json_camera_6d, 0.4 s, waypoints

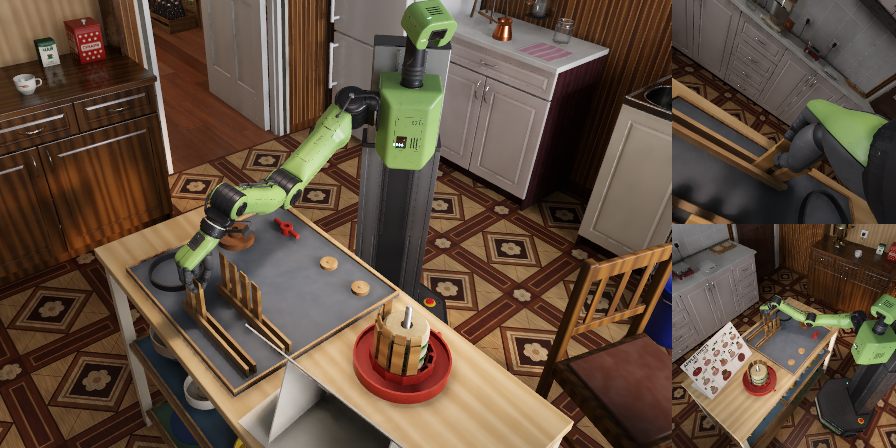R -327 148 1406, -6 82 57, -76 34 -56, 0, tips 15 36 124, 16 56 125, 6 44 68, -10 40 60. Base. Camera 1093, 3 -80 -59
{"arm": {"position": [-0.327, 0.148, 1.406], "rotation": [0.650, 0.469, -0.598, -0.757, 0.336, -0.560], "gripper": 0.000, "thumb": [0.015, 0.036, 0.124], "index": [0.016, 0.056, 0.125], "middle": [0.006, 0.044, 0.068], "ring": [-0.010, 0.040, 0.060]}, "base": [0.000, 0.000, 0.000]}

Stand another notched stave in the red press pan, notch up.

{"arm": {"position": [-0.326, 0.131, 1.393], "rotation": [0.657, 0.465, -0.594, -0.751, 0.340, -0.565], "gripper": 0.000, "thumb": [0.017, 0.047, 0.120], "index": [0.018, 0.046, 0.122], "middle": [0.006, 0.044, 0.065], "ring": [-0.010, 0.041, 0.058]}, "base": [0.000, 0.000, 0.000]}
